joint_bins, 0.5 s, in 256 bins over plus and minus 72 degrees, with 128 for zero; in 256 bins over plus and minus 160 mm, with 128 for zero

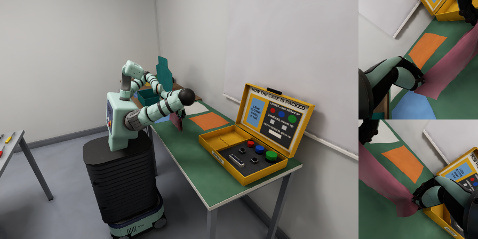R joints 126 61 -93 138 -139 99 -98, 433 -94 945, 0 -1 -100, 100 -10 0, 0, tips 13 38 103, 18 50 105, 4 52 105. L joints 110 61 -77 134 98 -101 126, 451 79 945, 0 0 -100, -99 11 0, 0, tips 14 -36 102, 18 -49 104, 3 -48 104. Torso joints 151. Base. Camera -87 -1182 1556, 38 80 -46, 89 -45 -4

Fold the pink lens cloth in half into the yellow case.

127 120 130 122 127 134 131 0 128 128 128 128 128 128 128 128 128 121 133 132 123 122 136 109 0 128 128 128 128 128 128 128 128 128 129 128 128 128
